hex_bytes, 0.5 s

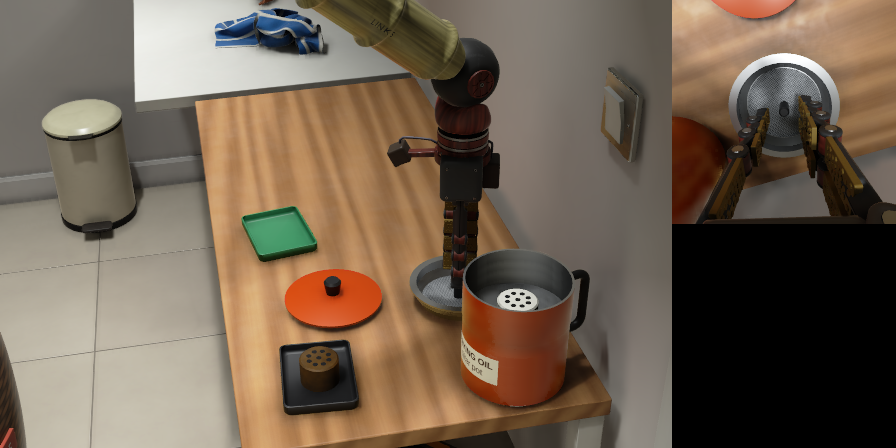R 135 762 1116, 0 100 0, 14 0 99, 34. Camera 816, -2 53 85, 100 4 0

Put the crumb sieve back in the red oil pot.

7F97FD949806805800FFF
